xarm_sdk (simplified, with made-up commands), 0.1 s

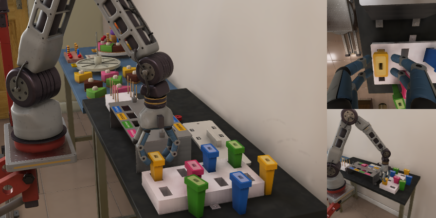R 575 -328 102, 0 0 -100, 100 -1 0, 43, tips 18 -29 147, 18 30 147, -18 29 147, -18 -29 147. Camera 223 -1509 698, 28 89 -35, 95 -31 -1
arm.set_servo_cartesian([575.0, -328.2, 102.0, 180.0, 0.1, 89.6])
arm.set_gripper_position(289)
arm.move_thumb(18.4, -29.2, 146.6)
arm.move_index(18.4, 29.8, 146.7)
arm.move_middle(-18.4, 29.4, 146.7)
arm.move_ring(-18.4, -29.1, 146.6)

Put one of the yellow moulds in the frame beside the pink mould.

arm.set_servo_cartesian([575.0, -328.3, 102.4, 179.9, 0.1, 89.5])
arm.set_gripper_position(237)
arm.move_thumb(18.4, -24.2, 146.6)
arm.move_index(18.4, 23.7, 146.7)
arm.move_middle(-18.4, 24.4, 146.7)
arm.move_ring(-18.4, -24.1, 146.6)
